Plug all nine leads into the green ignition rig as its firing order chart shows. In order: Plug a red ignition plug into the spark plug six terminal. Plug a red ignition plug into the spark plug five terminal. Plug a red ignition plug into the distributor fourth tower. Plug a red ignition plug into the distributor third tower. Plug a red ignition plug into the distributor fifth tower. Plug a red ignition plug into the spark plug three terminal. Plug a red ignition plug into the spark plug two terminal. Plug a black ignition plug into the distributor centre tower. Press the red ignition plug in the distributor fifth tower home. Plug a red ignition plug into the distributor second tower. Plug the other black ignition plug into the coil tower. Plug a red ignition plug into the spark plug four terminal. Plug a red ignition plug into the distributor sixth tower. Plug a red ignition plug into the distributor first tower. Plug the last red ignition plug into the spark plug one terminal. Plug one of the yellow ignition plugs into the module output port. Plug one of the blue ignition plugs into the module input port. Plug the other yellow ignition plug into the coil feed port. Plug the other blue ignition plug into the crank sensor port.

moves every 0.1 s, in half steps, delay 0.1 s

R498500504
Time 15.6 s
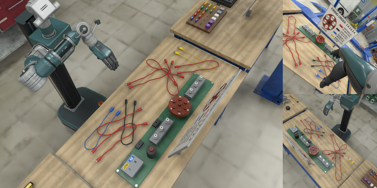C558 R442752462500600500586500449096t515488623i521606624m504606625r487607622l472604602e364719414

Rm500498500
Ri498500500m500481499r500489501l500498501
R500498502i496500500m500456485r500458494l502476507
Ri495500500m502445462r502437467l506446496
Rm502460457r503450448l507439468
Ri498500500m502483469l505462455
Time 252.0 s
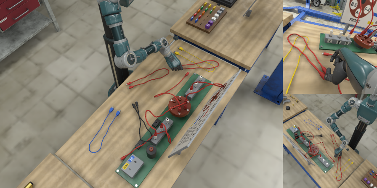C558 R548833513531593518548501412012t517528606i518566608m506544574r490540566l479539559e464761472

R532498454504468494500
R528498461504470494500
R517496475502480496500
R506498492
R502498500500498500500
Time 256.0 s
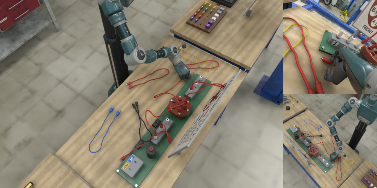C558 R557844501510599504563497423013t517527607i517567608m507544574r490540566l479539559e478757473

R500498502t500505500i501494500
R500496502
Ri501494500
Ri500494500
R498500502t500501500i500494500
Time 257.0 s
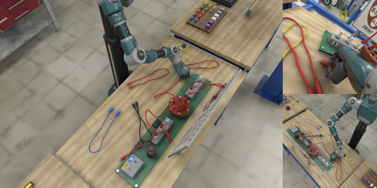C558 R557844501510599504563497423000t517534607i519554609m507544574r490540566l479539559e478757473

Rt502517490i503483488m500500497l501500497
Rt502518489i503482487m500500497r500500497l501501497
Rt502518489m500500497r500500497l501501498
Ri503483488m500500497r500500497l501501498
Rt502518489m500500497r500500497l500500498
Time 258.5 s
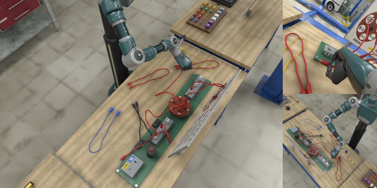C558 R558816499513599502572492431000t518536606i519552608m507545563r490541556l478541551e475743459

R509406488488472499500e494442460
R509418488486470501500
R509430486484468503500
R509444484480468503500
R509456484480470503500
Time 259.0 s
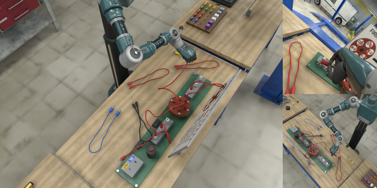C558 R560794495513599493588485455000t518536606i519552608m507545563r490543556l478541551e474729451

R509468486478472503500
R509476484476472501500e501466488
R509484484476472501500
R509492484474474501500
R507496486472476501500
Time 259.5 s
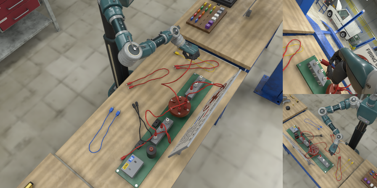C558 R563787489515596477596480481000t518536606i519552608m507545563r490543556l478541551e474722448

R507498486472478499500
R507498488472478497500
R507498486470478497500
R507498486470476497500
R507500486472476495500e498488496
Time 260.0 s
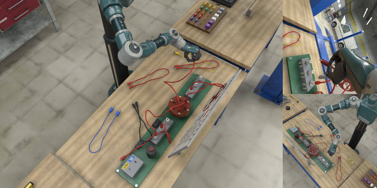C558 R566786483524586454597478511000t518536606i519552608m507545563r490543556l478541551e474719447

R507500486472478493500
R507498486472478493500
R505498488472478493500
R505500488472478491500
R507500488474476491500
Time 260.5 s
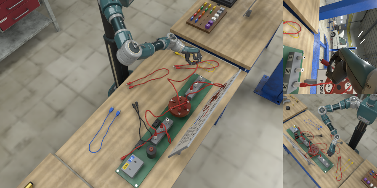C558 R569786478540569440591479537000t518536606i519552608m507545563r490543556l478541551e473718446

R507500486474478491500
R507500486471480487500
R507500486471480487500e490504498
R505500488471480487500e492502498
R505500486471480485500
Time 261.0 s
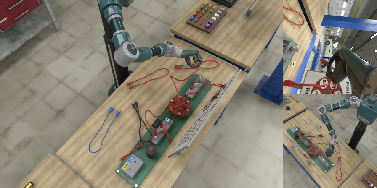C558 R572785474559548435579483559000t518536606i519552608m507545563r490543556l478541551e470719446

R505508488471480485500
R505514488471482485500
R505526488471482485500
R506538490471482487500
R504554492476488493500e521530517
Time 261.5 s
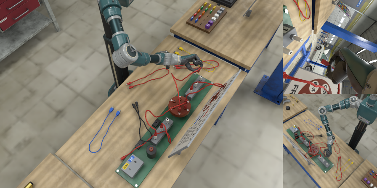C558 R574788470573523436567490574000t518536606i519552608m507545563r490543556l478541551e469724447

R502560496482494497500
R502552500488496501500
R500540502
R498524502498500502500
R498514504
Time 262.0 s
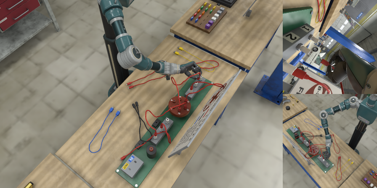C558 R575802468578512439562499579000t518536606i519553608m507545563r490543556l478541551e473732452

R498506502
hold
hold
hold
hold
R496516508496508492500
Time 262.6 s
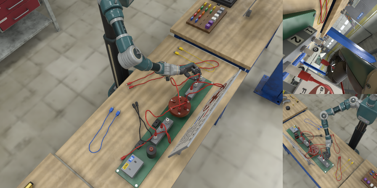C558 R575803468578512439562500579000t518536606i519553608m507545563r490543556l478541551e473733452

R493530512493514486500
R495530512494512490500
R498518504
R498512502
R498510502
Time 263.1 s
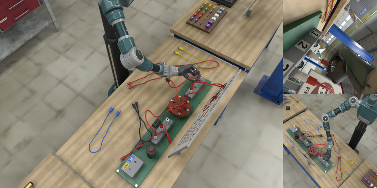C558 R573809469574505433568498574000t518536606i519553608m507545563r490543556l478541551e475741458

R498508504
R498508504502500500500e508502506
R496508502504500498500
R496510500
R496516500502500498500
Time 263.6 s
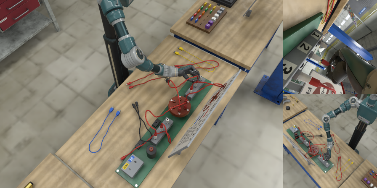C558 R573811469574505433568496574000t517536606i519553609m507545563r490543556l478541551e476742459

R494520502504500498500
R494524502504498498500
R492526502
hold
hold
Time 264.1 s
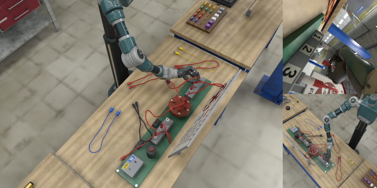C558 R573813469574504433567492574000t516536606i519553609m507545563r490543556l478541551e477744461

R494518500
hold
hold
R496508500498500504500
R498500502496500506500
R498496502496500506500
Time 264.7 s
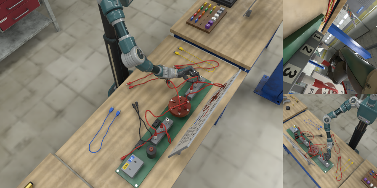C558 R573813469574505433567494574000t515536606i519553609m507545563r490543556l478541551e476743460

R500494502496500504500
R500494502
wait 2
Rt503517490i504484488m500500501r500500501
R498498502t502507496i501495494m500501503r500498504l500499501
Rt501497500i499508498m500497507r500498507l501498505
